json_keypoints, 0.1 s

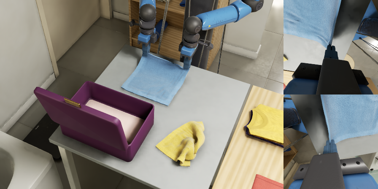R 284 -106 69, 6 0 -100, 100 6 6, 3. L 272 106 71, 6 0 -100, -100 -6 -6, 2. Base. Camera 1448 541 1225, -58 -34 -74, -50 87 0
{"right": {"points": [277.0, -106.8, 188.8, 272.9, -107.0, 68.3, 295.7, -105.7, 69.7]}, "left": {"points": [265.2, 106.0, 191.2, 260.7, 105.7, 70.8, 283.0, 107.0, 72.0]}, "base": [0.0, 0.0, 0.000]}

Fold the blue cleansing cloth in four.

{"right": {"points": [288.4, -107.0, 200.8, 283.4, -107.8, 80.3, 306.9, -106.6, 81.6]}, "left": {"points": [277.1, 106.1, 202.5, 271.5, 105.8, 82.1, 294.6, 107.0, 83.3]}, "base": [0.1, 0.0, 0.000]}
